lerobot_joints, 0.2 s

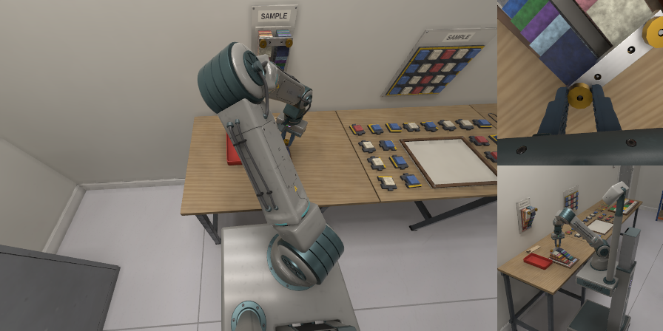R joints -39 44 -63 115 50 54 168, 507 -65 100, 0 0 -100, 62 78 0, 25. Torso joints 496. Base. Head -5 56. Camera -6 144 695, 56 -5 -83, -9 -100 0
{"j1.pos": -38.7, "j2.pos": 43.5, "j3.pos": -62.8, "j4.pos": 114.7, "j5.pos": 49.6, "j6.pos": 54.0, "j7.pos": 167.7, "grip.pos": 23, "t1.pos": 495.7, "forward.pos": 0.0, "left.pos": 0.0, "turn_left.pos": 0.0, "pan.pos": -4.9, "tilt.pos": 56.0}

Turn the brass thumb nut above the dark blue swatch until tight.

{"j1.pos": -38.7, "j2.pos": 43.9, "j3.pos": -63.1, "j4.pos": 114.5, "j5.pos": 49.7, "j6.pos": 54.4, "j7.pos": 167.6, "grip.pos": 0, "t1.pos": 495.0, "forward.pos": 0.0, "left.pos": 0.0, "turn_left.pos": 0.0, "pan.pos": -5.0, "tilt.pos": 56.0}
